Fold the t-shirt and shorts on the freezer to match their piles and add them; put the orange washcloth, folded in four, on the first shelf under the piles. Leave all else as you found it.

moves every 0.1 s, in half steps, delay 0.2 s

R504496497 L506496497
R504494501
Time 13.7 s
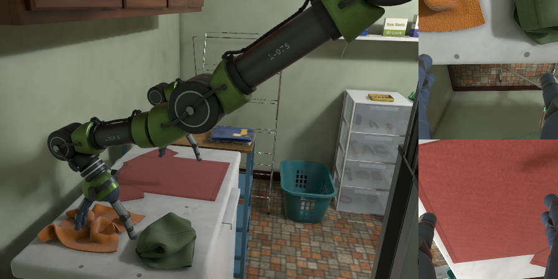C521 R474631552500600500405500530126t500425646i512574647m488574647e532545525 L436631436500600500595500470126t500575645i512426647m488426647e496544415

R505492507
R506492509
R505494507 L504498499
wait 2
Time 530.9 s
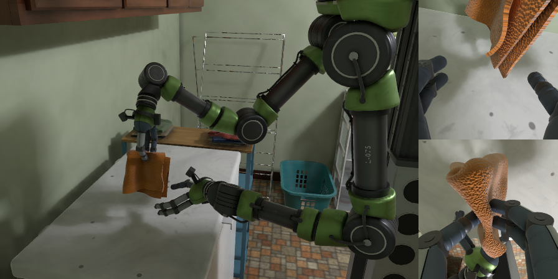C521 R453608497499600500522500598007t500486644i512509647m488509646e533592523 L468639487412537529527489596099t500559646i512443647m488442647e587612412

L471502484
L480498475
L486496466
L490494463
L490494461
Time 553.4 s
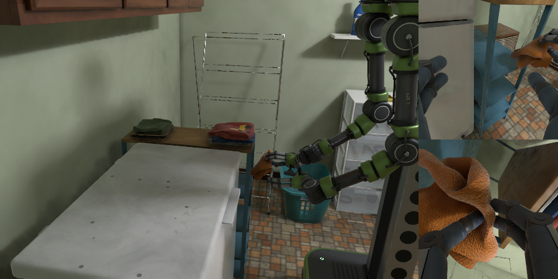C521 R578685664403506525482415450006t500488643i512510647m488510646e695611643 L579678601434521573574500567099t500559646i512443647m488442647e667612529

hold
hold
hold
hold
hold
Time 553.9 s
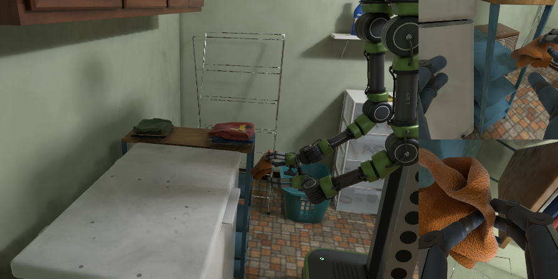C521 R578685664403506525482415450006t500488643i512510647m488510646e695611643 L579678601434521573574500567099t500559646i512443647m488442647e667612529

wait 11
R492502501
R480506503502500502500
R465512508
R455516511502498502500
R447518513
R445518511500498502500
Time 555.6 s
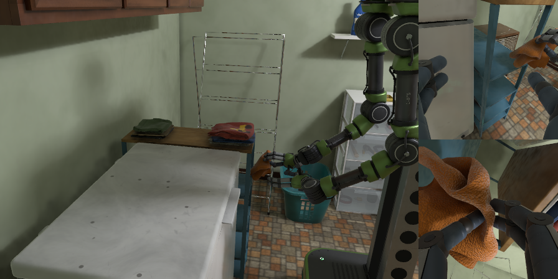C521 R573686665403505525483415449006t500488643i512510647m488510646e690612642 L579678601434521573574500567099t500559646i512443647m488442647e667612529

R445514513
R445508513501498504500
R446504515
R444502515501498504500
R443502513
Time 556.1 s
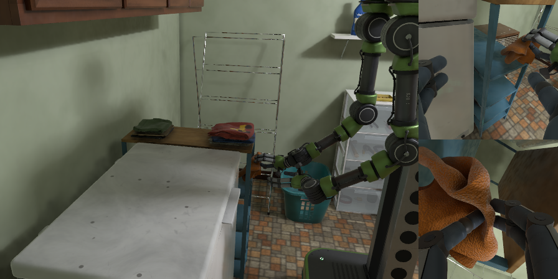C521 R561689668403503524485415449006t500488643i512510647m488510647e676614642 L579678601434521572574500567099t500559646i512443647m488442647e667612529

R443502513503498504500
R443502513503496504500
R444502515
R444502515500498502500
R444502515501498504500
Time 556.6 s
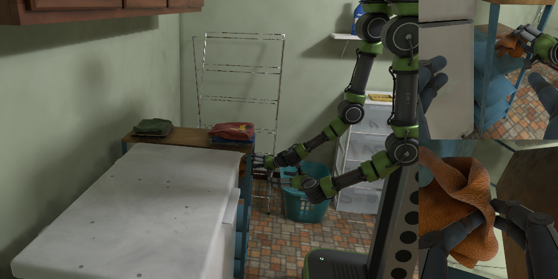C521 R549690671402500522488415448006t500488643i512510647m488510647e660613644 L579678601434521572574500567099t500559646i512443647m488442647e667612529

R444504515
R446504515501498504500
R454504514
R465498508500498502500e380446520
R480496503e415458514
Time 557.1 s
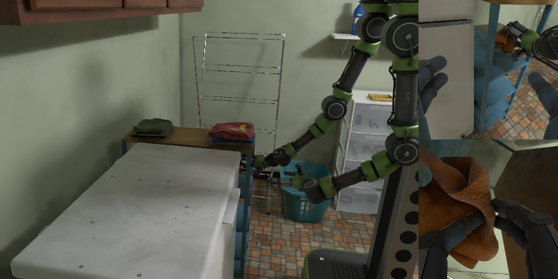C521 R537691674402497521491415448005t500488643i512510647m488510647e638607647 L579678601434521572574500567099t500559646i512443647m488442647e667612529

Re455476507
R502496500
hold
Re502500500
hold
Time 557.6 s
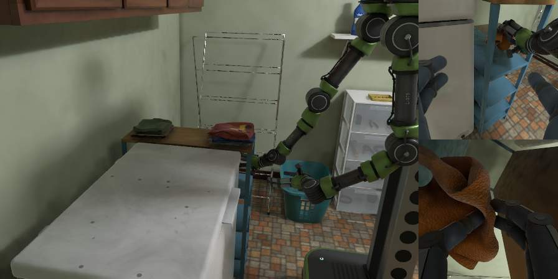C521 R533691675402497520492415448005t500488643i512510647m488510647e627601649 L579678601434521573574500567099t500559646i512443647m488442647e667612529

hold
R502498500
hold
hold
hold
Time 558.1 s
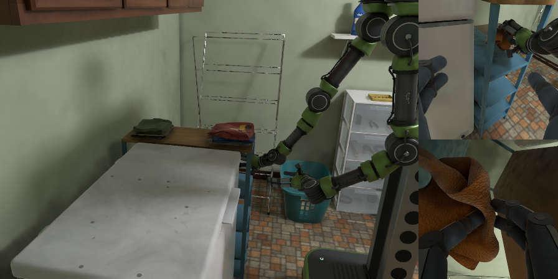C521 R533691675402497520492415448005t500488643i512510647m488510647e628601649 L579678601434521573574500567099t500559646i512443647m488442647e667612529

hold
hold
hold
hold
hold
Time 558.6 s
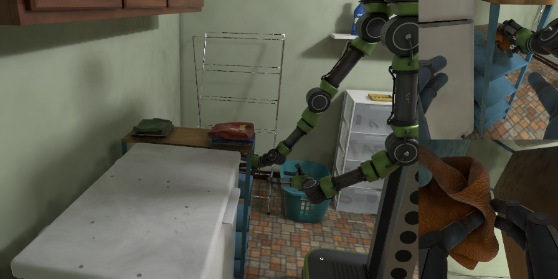C521 R533691675402497520492415448005t500488643i512510647m488510647e628601649 L579678601434521573574500567099t500559646i512443647m488442647e667612529

hold
hold
hold
hold
hold
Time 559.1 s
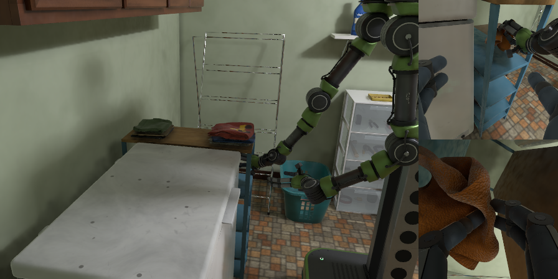C521 R533691675402497520492415448005t500488643i512510647m488510647e628601649 L579678601434521573574500567099t500559646i512443647m488442647e667612529

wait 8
L502500500
hold
Re494500501
R502498500
L502500500
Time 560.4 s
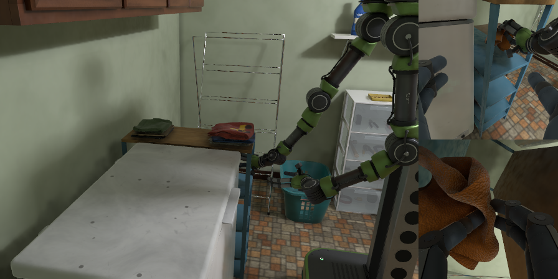C521 R533691675402497520492415448005t500488643i512510647m488510647e628601649 L579678601434521573574500567099t500559646i512443647m488442647e667612529

R500500500
Re508508499 L502502500
Re494500501
Re480490503
R502496500 L500500500
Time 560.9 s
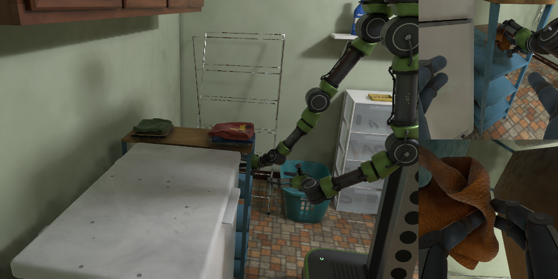C521 R533691675402497520492415448005t500488643i512510647m488510647e627602649 L580679601434521573574500567099t500559646i512443647m488442647e667613529

L500502500
Re484492503
hold
hold
L502500498
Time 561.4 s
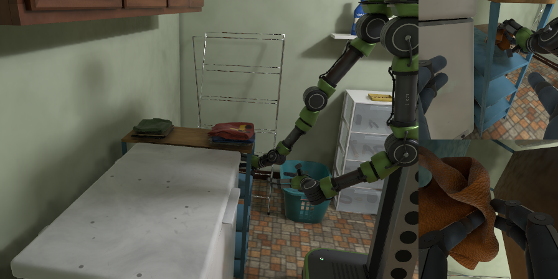C521 R533691675402497520492415448005t500488643i512510647m488510647e623599649 L579679601434521573574500567099t500559646i512443647m488442647e667613529

Re492496501
L502502500
hold
hold
hold
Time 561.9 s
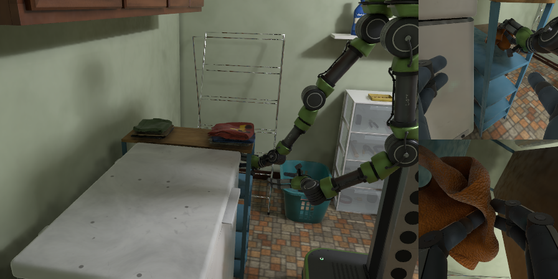C521 R533691675402497520492415448005t500488643i512510647m488510647e622599650 L579679601434521573574500567099t500559646i512443647m488442647e667613529

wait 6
R502500502502500500500
R505502503
R507504505502502500500
R509504503502502500500e551532492
R510502500502502500500e569538489
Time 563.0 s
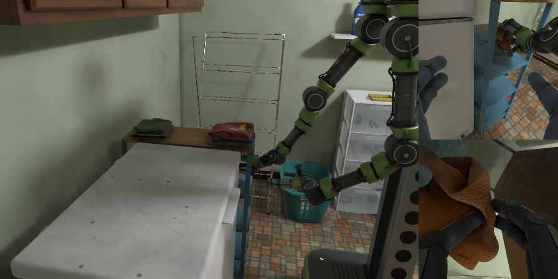C521 R533692676402497520491416447005t500488643i512510647m488510647e625601649 L579679601434521573574500567099t500559646i512443647m488442647e667613529

R513498496e579540487
R515492493500500500500e575534488
R515486492498498500500e569528489
R513484492e556520493
R509486492498498502500e538514494
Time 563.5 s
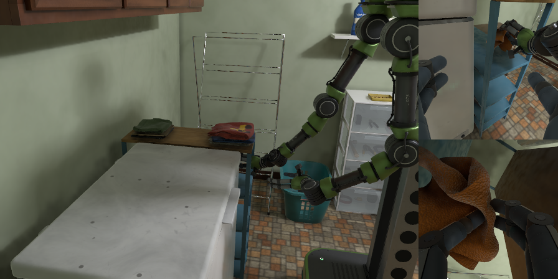C521 R536691675402498521491416447005t500488643i512510647m488510647e640609647 L579679601434521573574500567099t500559646i512443647m488442647e667613529

hold
R504496497500498502500
hold
hold
hold
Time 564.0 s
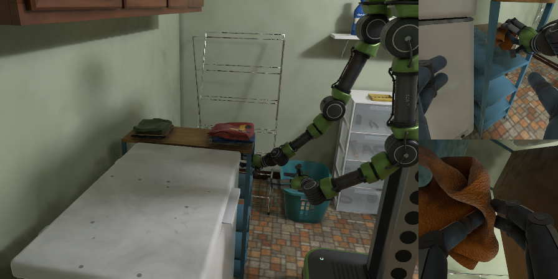C521 R537690674402497520492415448005t500488643i512510647m488510647e645611646 L579679601434521573574500567099t500559646i512443647m488442647e667613529

hold
hold
R500496500
hold
R502496500
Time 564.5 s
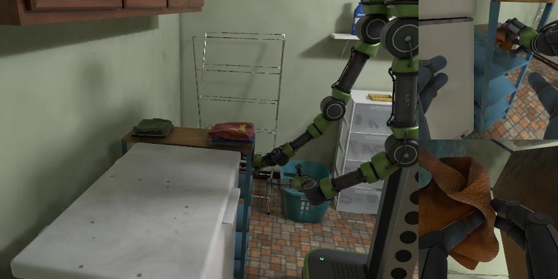C521 R537690674402497520492415448005t500488643i512510647m488510647e645611646 L579679601434521573574500567099t500559646i512443647m488442647e667613529

hold
hold
hold
hold
hold
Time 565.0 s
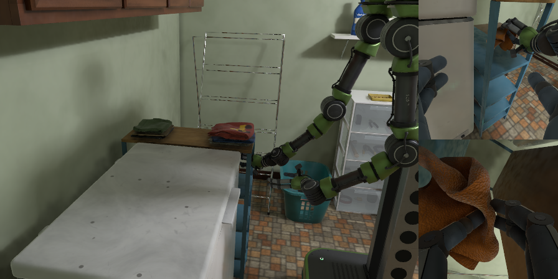C521 R537690674402497520492415448005t500488643i512510647m488510647e646611646 L579679601434521573574500567099t500559646i512443647m488442647e667613529

hold
R502496500
Re514510498 L502504500
R502496500e526522496 L502512500e500514500
Re538534494 L502524500e500524500
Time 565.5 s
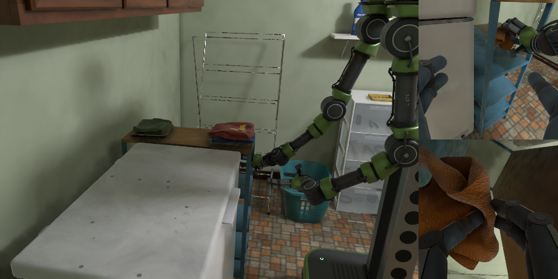C521 R537689674402497520492415448005t500488643i512510647m488510647e646611646 L579680601434521573574500567099t500559646i512443647m488442647e667614529

Re545544493 L502532500e500532500
Re547552492 L502538498e500540500
Re549556492 L502542498e502546500
Re547558492 L500546500e502548500
Re541556493 L500546500e500548500
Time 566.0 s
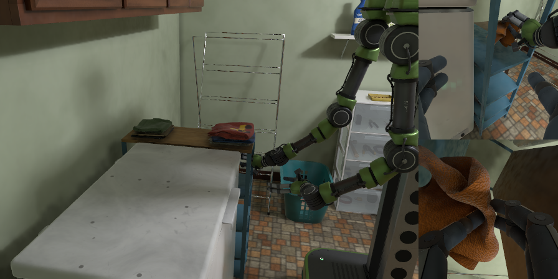C521 R537690674402497520492415448005t500488643i512510647m488510647e655621645 L579688601434521573574500567099t500559646i512443647m488442647e667621530

Re536552494 L500546500e500548500
Re530548495 L502542500e502542500
Re524542496 L502536500e502538500
R502498500e518532497 L502528500e502530500
R500498500e510522498 L502520500e500520500
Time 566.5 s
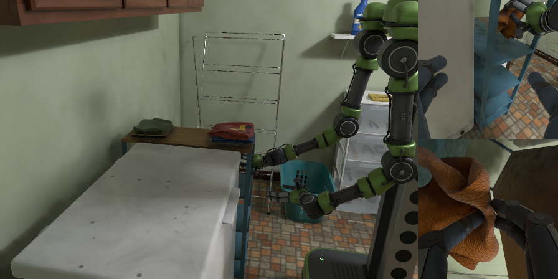C521 R537690674402497520492415448005t500488643i512510647m488510647e664632644 L579697601434521572574500567099t500559646i512443647m488442647e667631529

hold
hold
R502500500
hold
hold
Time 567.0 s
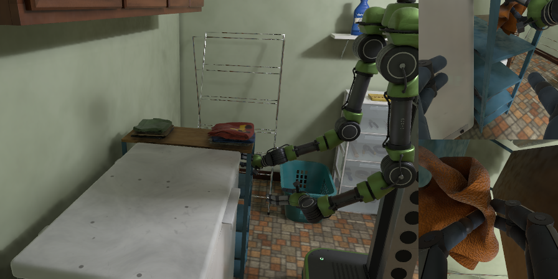C521 R537689674402497520492415448005t500488643i512510647m488510647e665634644 L579699601434521573574500567099t500559646i512443647m488442647e667633529

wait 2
R498500500 L502496502502500502500
R494500503 L507492505505500503500
R487502504 L510484511507500507500
R483504505 L515480516509500509500
R479504505500498502500 L515476518512500510500
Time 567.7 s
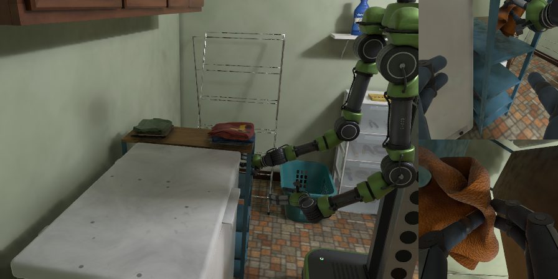C521 R535690675402497520492415448005t500488643i512510647m488510647e663634644 L580698602434517573574500567099t500559646i512443647m488442647e667633529

R479504507 L515476518512502512500
R479504507 L515474518512502512500
R479504507 L515474518512502512500
R481506505500500502500 L515474518512500510500
R481504505 L515476518512500510500
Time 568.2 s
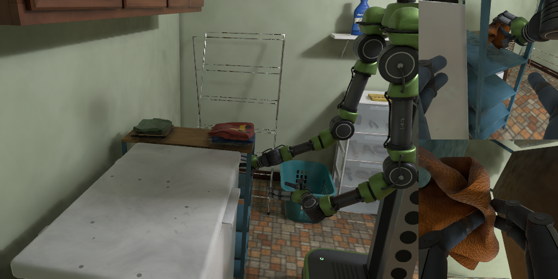C521 R531691676402496519493415448005t500488643i512510647m488510647e657633645 L583693606433506574575500567099t500559646i512443647m488442647e668633527

R479504507 L515476518512502510500
R479504507502498502500 L515476518512502512500
R483504507 L512478514512502510500
R488504504 L510484511509500507500
L507490505
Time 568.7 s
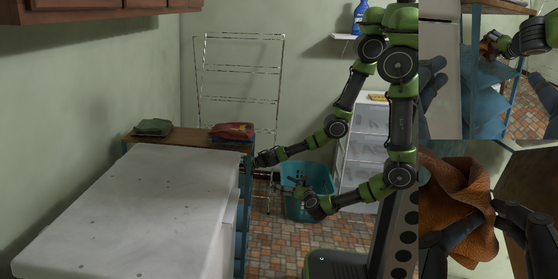C521 R526693678402495518495416447005t500488643i512510647m488510647e650632646 L586687610434493575575500566099t500559646i512443647m488442647e667633526

R498500500
R500498500
hold
hold
hold
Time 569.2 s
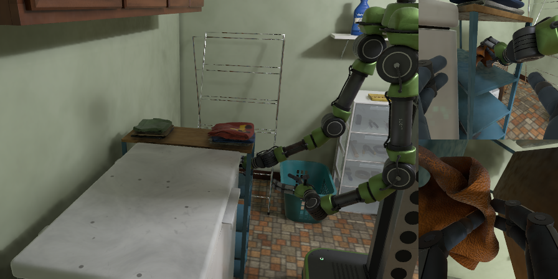C521 R525693678402495518495416447005t500488643i512510647m488510647e649631647 L587686610434492575575500566099t500559646i512443647m488442647e666633526

hold
hold
hold
hold
R500498500
R498498500500500502500
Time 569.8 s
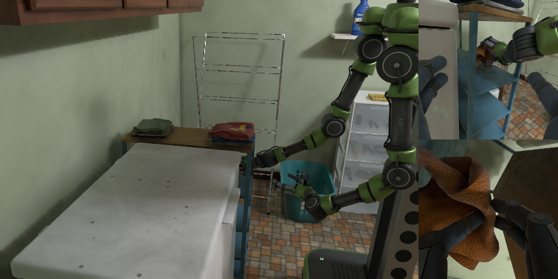C521 R525693678402495518495416447005t500488643i512510647m488510647e649631647 L587686610434492575575500566099t500559646i512443647m488442647e666633526

R496500501
R492502503
R490502504
R490502504
R490502504
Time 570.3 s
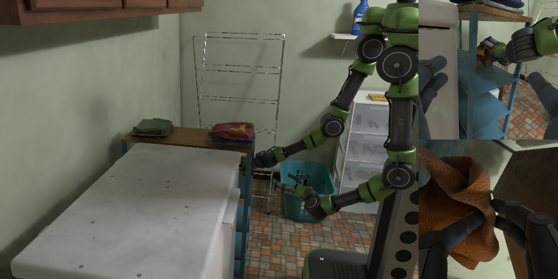C521 R524693678402494518495415447005t500488643i512510647m488510647e646631647 L587686610434492575575500566099t500559646i512443647m488442647e666633526

R490502504
R492502503
R494500501
hold
hold
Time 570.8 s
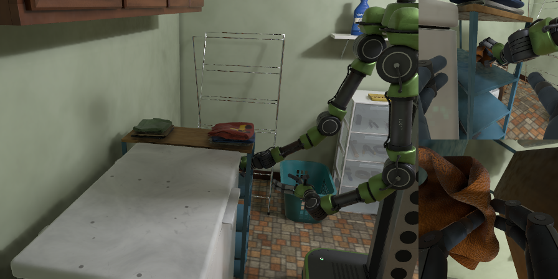C521 R522694679402494518495415447005t500488643i512510647m488510647e642629648 L587686611434492575575500566099t500559646i512443647m488442647e666633526

hold
R502498500
hold
hold
hold
